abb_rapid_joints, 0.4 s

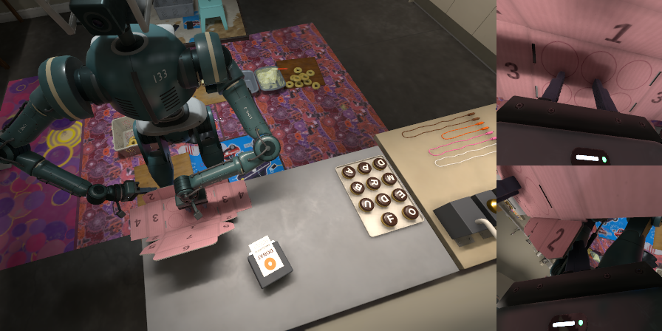R joints 16 64 -69 113 108 -38 11, 218 -135 7, -15 78 -60, -12 -62 -78, 0. L joints 58 22 -95 103 57 -81 86, 342 37 15, 0 0 -100, 2 -100 0, 53. Torso joints 423. Base. Camera 703 184 946, -47 9 -88, 23 97 -2
T_ROB_R: MoveAbsJ [15.7,64.4,-69.0,112.6,107.6,-37.6,11.3], vmax, fine, tool0;
T_ROB_R: g_MoveTo 0.0;
T_ROB_L: MoveAbsJ [58.1,22.2,-95.1,103.0,56.8,-80.9,85.7], vmax, fine, tool0;
T_ROB_L: g_MoveTo 53.1;
Set_torso [422.8];
Set_base [0.0,0.0,0.0];

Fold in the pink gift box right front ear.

T_ROB_R: MoveAbsJ [16.9,65.2,-67.5,112.0,109.7,-39.9,10.6], vmax, fine, tool0;
T_ROB_R: g_MoveTo 0.9;
T_ROB_L: MoveAbsJ [57.0,21.9,-96.1,101.5,56.0,-79.8,85.3], vmax, fine, tool0;
T_ROB_L: g_MoveTo 54.2;
Set_torso [421.7];
Set_base [0.0,0.1,0.0];
